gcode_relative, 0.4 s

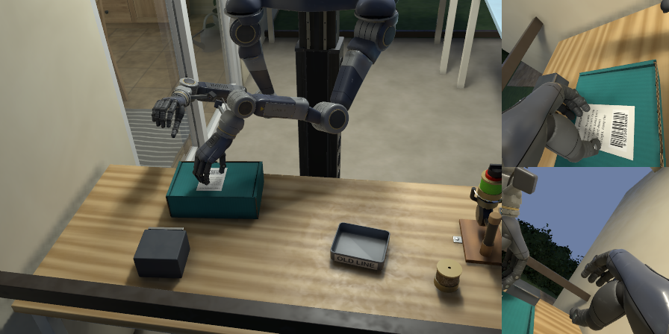R 437 -361 204, 86 9 -50, 49 5 87, 51, tips 15 14 124, 21 79 125, 4 79 125, -13 79 122, -28 82 109. L 518 -205 113, 0 0 -100, -72 70 0, 46, tips 15 -16 124, 21 -78 126, 4 -77 125, -12 -78 122, -27 -80 109. Camera 1606 329 1030, -75 -28 -60, -29 95 -9

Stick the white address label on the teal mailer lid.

T1 G91 G1 X0.3 Y-2.5 Z1.4 A0.0 B0.0 C0.0 S49.9
T2 G91 G1 X-1.5 Y0.0 Z-17.2 A0.0 B0.0 C0.0 S46.7
